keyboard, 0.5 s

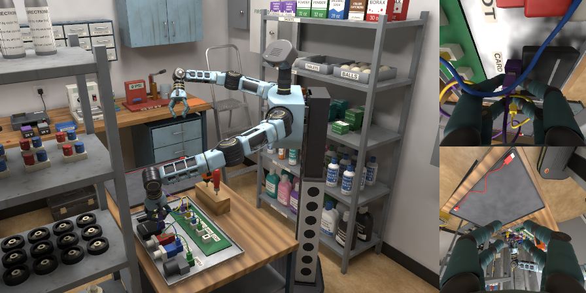R -231 601 1796, 0 83 -55, 100 -4 -7, 33, tips 18 -25 131, 19 24 131, -19 24 131, -19 -24 131. L -268 825 1193, -4 94 34, -86 13 -48, 9, tips 18 10 127, 19 -15 131, -19 -4 130, -19 5 130. Base. Camera 884, -1 40 91, 100 2 0

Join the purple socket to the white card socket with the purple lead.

R> x1 L> a1 f3 x9
